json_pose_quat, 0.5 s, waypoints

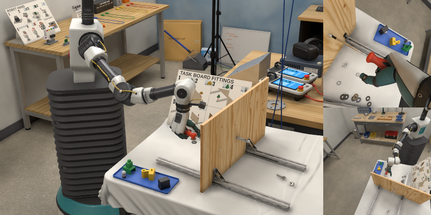R 446 -634 877, 39 33 -86, -66 -54 -51, 0, tips 53 18 120, 18 28 94, 6 35 69, -9 35 63, -21 38 59. Base. Camera 180 -2319 1853, 8 90 -44, 99 -11 -3
{"arm": {"position": [0.446, -0.634, 0.877], "rotation": [0.242, -0.872, 0.411, -0.112], "gripper": 0.000, "thumb": [0.053, 0.018, 0.120], "index": [0.018, 0.028, 0.094], "middle": [0.006, 0.035, 0.069], "ring": [-0.009, 0.035, 0.063], "little": [-0.021, 0.038, 0.059]}, "base": [0.000, 0.000, 0.000]}

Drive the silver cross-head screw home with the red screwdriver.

{"arm": {"position": [0.458, -0.629, 0.889], "rotation": [0.379, -0.804, 0.428, -0.161], "thumb": [0.052, 0.018, 0.120], "index": [0.018, 0.027, 0.094], "middle": [0.006, 0.036, 0.065], "ring": [-0.010, 0.038, 0.059], "little": [-0.023, 0.038, 0.051]}}
